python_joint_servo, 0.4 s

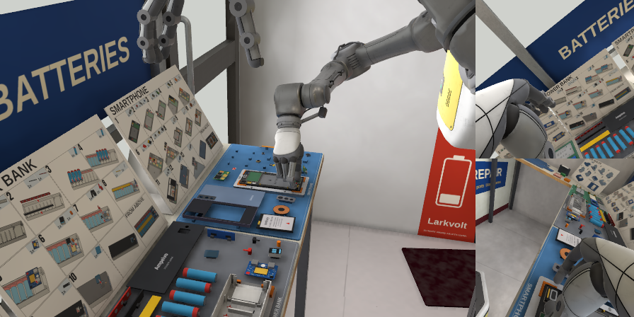R joints 47 47 -69 123 73 -52 -5, 444 -35 886, -17 2 -98, 7 100 1, 16, tips 16 27 123, 18 72 124, 7 47 73, -11 45 65. L joints 16 94 27 117 94 -94 33, 483 506 1346, 0 0 -100, -100 0 0, 104, tips 9 10 133, 25 -112 135, 6 -113 135, -11 -113 131. Torso joints 794. Base. Camera 299 1016 1464, 25 -87 -43, -96 -27 -1
right.servo_j([0.816, 0.823, -1.197, 2.152, 1.266, -0.915, -0.094])
right.gripper.move(0.016)
right.move_thumb(0.016, 0.027, 0.123)
right.move_index(0.018, 0.072, 0.124)
right.move_middle(0.007, 0.047, 0.073)
right.move_ring(-0.011, 0.045, 0.065)
left.servo_j([0.280, 1.639, 0.470, 2.042, 1.633, -1.643, 0.572])
left.gripper.move(0.104)
left.move_thumb(0.009, 0.010, 0.133)
left.move_index(0.025, -0.112, 0.135)
left.move_middle(0.006, -0.113, 0.135)
left.move_ring(-0.011, -0.113, 0.131)
torso.move(0.794)
base.move(0.000, 0.000, 0.000)

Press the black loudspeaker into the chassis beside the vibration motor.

right.servo_j([0.849, 0.825, -1.179, 2.127, 1.323, -0.925, -0.119])
right.gripper.move(0.014)
right.move_thumb(0.016, 0.029, 0.122)
right.move_index(0.018, 0.071, 0.124)
right.move_middle(0.007, 0.047, 0.080)
right.move_ring(-0.011, 0.044, 0.070)
